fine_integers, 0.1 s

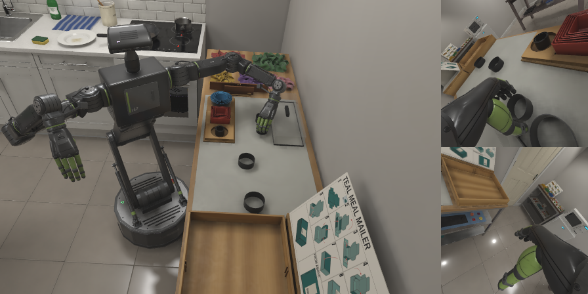R 434 -372 309, 0 0 -100, 100 0 0, 96, tips 15 -12 123, 21 106 124, 4 106 125, -13 107 122, -28 104 102. L 345 557 48, 1 0 -100, -44 90 0, 71, tips 15 -3 125, 21 -90 126, 4 -89 125, -12 -88 121, -28 -89 109. Base. Camera 1324 -383 1140, -60 41 -69, 53 85 5
43381,-37162,30869,-22215,-22199,15,9600,1494,-1203,12307,2111,10564,12424,395,10632,12533,-1255,10668,12163,-2815,10435,10223,34526,55699,4844,-7125,30536,-30,7143,1532,-289,12463,2118,-8995,12551,371,-8870,12549,-1210,-8772,12130,-2755,-8911,10920,0,0,0

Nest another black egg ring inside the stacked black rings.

43386,-37177,30861,-22210,-22192,11,9600,1492,-1200,12307,2113,10562,12425,393,10631,12533,-1256,10666,12164,-2816,10434,10224,34512,55707,4207,-7119,30525,-25,6413,1533,-688,12462,2118,-8551,12551,371,-8375,12549,-1210,-8287,12130,-2750,-8571,10965,8,-7,1
